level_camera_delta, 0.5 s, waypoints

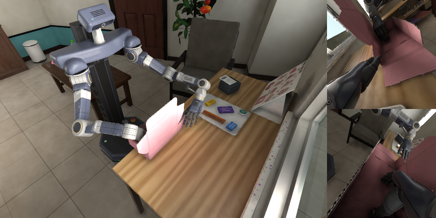R -95 825 573, 1 100 0, 74 -1 67, 85, tips 15 -3 125, 21 96 125, 4 97 125, -12 98 122, -27 96 106. L 164 832 757, -7 99 -12, 48 14 87, 29, tips 55 -104 74, 27 -143 97, 4 -153 102, -18 -145 98, -40 -122 85. Base. Camera 1621, -2 70 71, 100 2 0

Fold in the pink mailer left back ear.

R498509498500500501499t499501499i500500500m500500501r500500500l500502499 L442500517500496500500t500500500i500500500m500500500r500500500l500500500 B500500500
